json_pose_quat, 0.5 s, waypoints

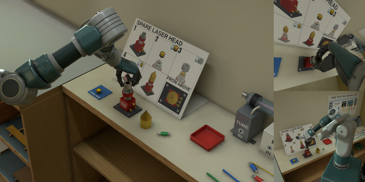R 514 -405 137, 1 1 -100, 51 -86 0, 30, tips 15 24 125, 24 69 126, 6 69 126, -10 40 66, -22 39 60. Base. Camera -966 -790 1222, 78 18 -59, 24 -97 1
{"arm": {"position": [0.514, -0.405, 0.137], "rotation": [0.004, -0.964, -0.266, -0.004], "gripper": 0.030, "thumb": [0.015, 0.024, 0.125], "index": [0.024, 0.069, 0.126], "middle": [0.006, 0.069, 0.126], "ring": [-0.010, 0.040, 0.066], "little": [-0.022, 0.039, 0.060]}, "base": [0.000, 0.000, 0.000]}

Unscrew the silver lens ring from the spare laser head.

{"arm": {"position": [0.514, -0.404, 0.137], "rotation": [-0.002, -0.736, -0.676, -0.001], "gripper": 0.012, "thumb": [0.019, 0.062, 0.108], "index": [0.021, 0.048, 0.118], "middle": [0.005, 0.050, 0.117], "ring": [-0.010, 0.040, 0.061], "little": [-0.020, 0.039, 0.056]}, "base": [0.000, 0.000, 0.001]}
